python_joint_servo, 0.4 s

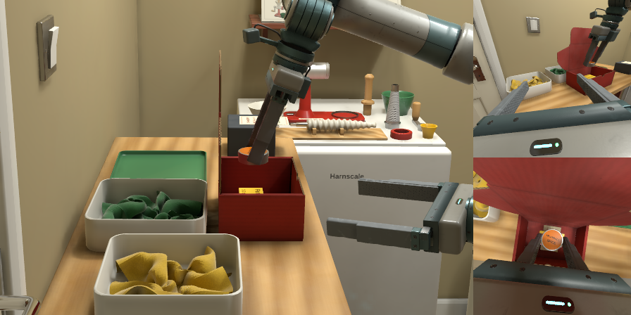R joints 112 29 -99 101 -91 87 87, 668 -138 130, 33 -10 -94, -28 -96 0, 55. L joints 49 67 -53 128 35 -16 -132, 632 187 140, 71 -70 -7, -69 -71 11, 128. Torso joints 613. Base. Camera 1123 1144 544, -30 -91 -30, -95 31 1
right.servo_j([1.955, 0.508, -1.730, 1.761, -1.589, 1.518, 1.522])
right.gripper.move(0.055)
left.servo_j([0.853, 1.165, -0.922, 2.235, 0.605, -0.280, -2.302])
left.gripper.move(0.128)
torso.move(0.613)
base.move(0.000, 0.000, 0.000)

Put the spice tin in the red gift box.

right.servo_j([1.926, 0.515, -1.744, 1.781, -1.621, 1.497, 1.541])
right.gripper.move(0.052)
left.servo_j([0.854, 1.165, -0.923, 2.234, 0.605, -0.281, -2.302])
